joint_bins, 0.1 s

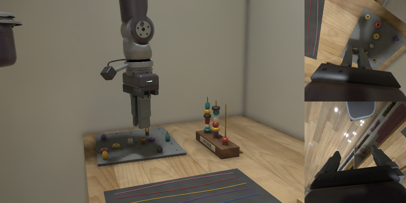R joints -13 7 37 118 0 19 13, 326 -126 221, 0 0 -100, 0 100 0, 94. L joints 57 33 42 100 -1 6 5, 229 446 92, 0 0 -100, -87 50 0, 20. Torso joints 817. Base. Camera 590 -124 291, -49 85 -21, 87 49 -4

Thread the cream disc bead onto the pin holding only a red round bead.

128 128 128 128 128 128 128 255 123 129 121 121 127 141 129 0 128 128 128 128
